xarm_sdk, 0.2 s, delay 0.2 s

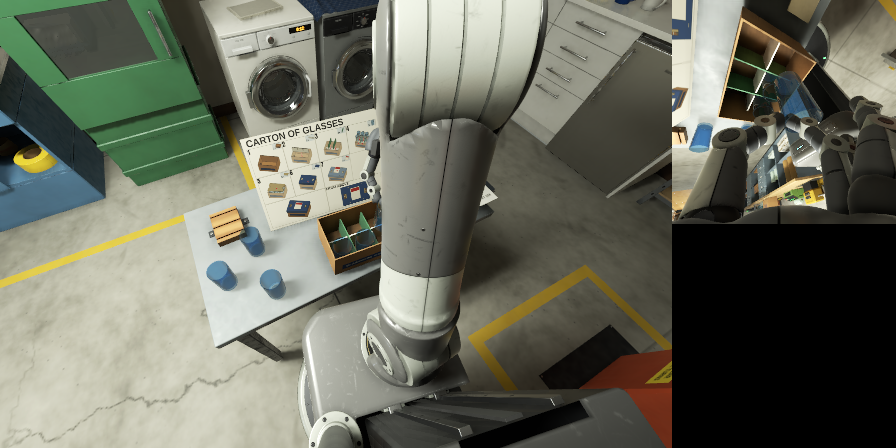R 396 -74 227, -40 18 -90, -79 -57 24, 0, tips 0 -10 175, 30 95 177, 0 10 177, -30 96 176. Base. Camera 8 140 772, 52 -13 -84, -24 -97 0
arm.set_servo_cartesian([396.0, -73.8, 227.1, 165.2, 21.6, -59.8])
arm.set_gripper_position(0)
arm.move_thumb(0.0, -9.7, 175.0)
arm.move_index(30.3, 94.5, 176.6)
arm.move_middle(0.0, 10.2, 177.5)
arm.move_ring(-30.3, 96.0, 176.1)
base.move(0.0, 0.0, 0.0)

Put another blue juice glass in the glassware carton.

arm.set_servo_cartesian([392.4, -89.1, 221.5, 164.8, 21.3, -57.9])
arm.move_thumb(0.0, 6.9, 166.5)
arm.move_index(30.3, 94.4, 176.7)
arm.move_middle(0.0, -16.4, 162.8)
arm.move_ring(-30.3, 95.6, 176.3)
